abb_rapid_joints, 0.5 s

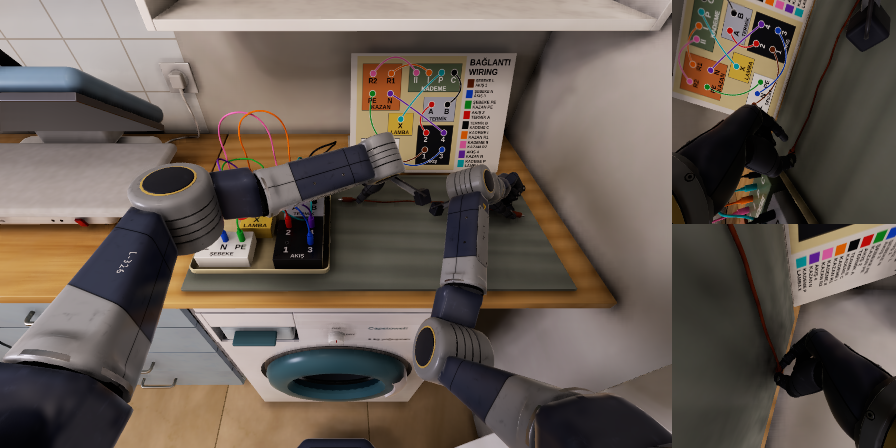R joints -9 43 25 66 -59 -63 -13, 621 -421 927, -18 -73 -66, 97 -25 1, 0, tips 15 36 124, 16 58 126, 6 44 68, -10 40 61, -21 39 55. L joints -6 84 -91 53 46 -66 35, 649 -67 958, 18 34 -93, -89 46 0, 12, tips 15 -28 125, 15 -66 126, 6 -44 74, -10 -40 66, -21 -40 59. Torso joints 591. Base. Head 0 48. Camera 114 -1 1450, 67 0 -75, 0 -100 0
T_ROB_R: MoveAbsJ [-8.5,42.9,24.6,65.9,-58.8,-63.0,-12.6], vmax, fine, tool0;
T_ROB_R: g_MoveTo 0.0;
T_ROB_R: Set_thumb [14.8,36.5,123.8];
T_ROB_R: Set_index [15.8,57.8,125.9];
T_ROB_R: Set_middle [6.5,44.1,68.4];
T_ROB_R: Set_ring [-9.7,39.8,60.6];
T_ROB_R: Set_little [-20.5,39.2,54.6];
T_ROB_L: MoveAbsJ [-6.3,83.8,-91.0,52.8,46.2,-65.6,34.7], vmax, fine, tool0;
T_ROB_L: g_MoveTo 11.7;
T_ROB_L: Set_thumb [15.0,-28.1,124.7];
T_ROB_L: Set_index [15.1,-66.0,125.7];
T_ROB_L: Set_middle [6.4,-43.7,73.8];
T_ROB_L: Set_ring [-10.1,-40.2,66.1];
T_ROB_L: Set_little [-21.3,-39.5,59.3];
Set_torso [590.5];
Set_base [0.0,0.0,0.0];
Set_head [0.0,48.1];

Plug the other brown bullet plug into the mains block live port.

T_ROB_R: MoveAbsJ [-13.8,33.9,33.1,95.6,-39.8,-79.5,-21.9], vmax, fine, tool0;
T_ROB_R: Set_thumb [17.5,56.4,116.3];
T_ROB_R: Set_index [19.6,36.7,116.9];
T_ROB_R: Set_middle [6.5,44.2,62.7];
T_ROB_R: Set_ring [-9.6,40.7,56.8];
T_ROB_R: Set_little [-20.9,40.3,51.3];
T_ROB_L: g_MoveTo 12.0;
T_ROB_L: Set_index [14.7,-66.4,125.2];
T_ROB_L: Set_middle [6.3,-43.8,74.0];
T_ROB_L: Set_ring [-10.2,-40.1,66.1];
T_ROB_L: Set_little [-21.7,-39.5,58.7];
